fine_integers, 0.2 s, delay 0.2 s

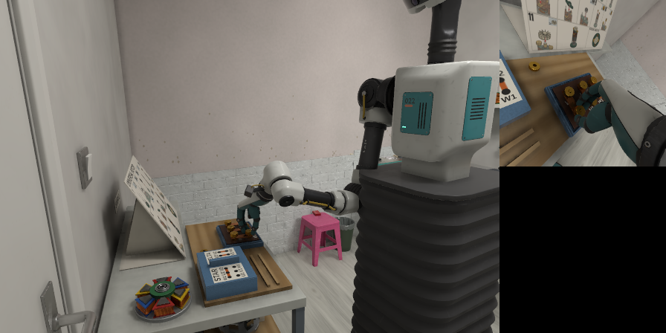R 423 -301 61, 1 0 -100, 34 -94 0, 17, tips 14 31 124, 24 62 126, 6 62 125, -10 40 59, -21 40 53. Base. Camera 832 555 493, -43 -88 -23, -90 44 -3
42271,-30055,6063,-30920,-5473,-163,1657,1439,3086,12410,2364,6242,12567,552,6243,12479,-992,4029,5885,-2117,4035,5345,0,0,0

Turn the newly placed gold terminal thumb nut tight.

42394,-30022,5881,-31368,549,-77,47,1768,5200,11675,2169,5118,12151,567,5329,12067,-1001,4104,5721,-2117,4135,5145,-11,18,0
